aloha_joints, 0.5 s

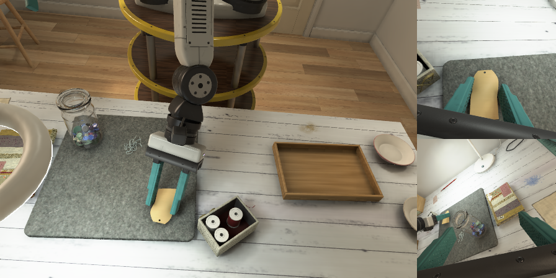R joints 60 9 -1 135 77 48 65, 444 -412 262, 76 21 -61, -3 -93 -36, 110. L joints -34 63 -28 95 134 16 56, 763 -43 34, 59 -18 -79, -30 -95 -1, 45. Camera 1044 18 590, -64 4 -76, -3 100 8
[-0.586, 1.102, -0.488, 1.664, 2.344, 0.283, 0.969, 0.41, 1.043, 0.149, -0.025, 2.349, 1.347, 0.837, 1.132, 1.00]

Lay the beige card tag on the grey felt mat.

[-0.588, 1.112, -0.493, 1.661, 2.351, 0.288, 0.968, 0.58, 1.043, 0.149, -0.025, 2.349, 1.347, 0.837, 1.132, 1.00]
